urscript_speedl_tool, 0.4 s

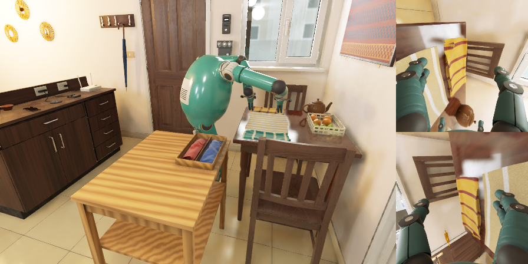R 688 490 1737, 41 54 74, -26 84 -47, 125, tips 0 -73 146, 12 69 147, -12 69 147. L 471 491 1825, 38 53 76, 24 -85 48, 126, tips 0 72 146, 12 -72 147, -12 -72 147. Base. Camera 1356, 0 39 92, 100 1 0

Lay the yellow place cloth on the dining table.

speedl(in_tool([-0.011, -0.064, -0.084, -0.07, 0.10, 0.08]), a=5) # right
rq_move(0) # right
set_thumb([0.000, 0.001, 0.001]) # right
set_index([0.000, 0.011, -0.001]) # right
set_middle([0.000, 0.009, -0.001]) # right
speedl(in_tool([0.033, 0.084, -0.058, 0.04, -0.13, 0.08]), a=5) # left
rq_move(0) # left
set_thumb([0.000, 0.007, -0.003]) # left
set_index([0.000, 0.000, 0.000]) # left
set_middle([0.000, 0.000, 0.000]) # left
set_base([0.000, 0.000, 0.000])
